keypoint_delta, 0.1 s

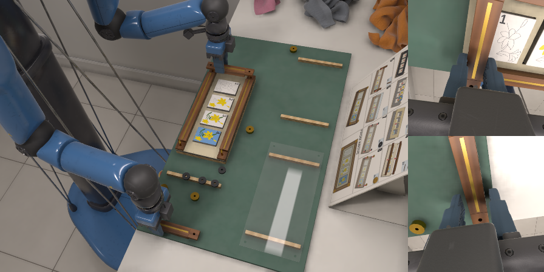R -231 1038 461, 0 100 0, -33 0 -94, 35. L -59 995 957, 0 100 0, -33 0 -95, 24. Base. Camera 1074, -9 82 57, 99 11 0

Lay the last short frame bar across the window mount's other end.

R500505500489500467512501533 L502502505508501523493500479 B500500500
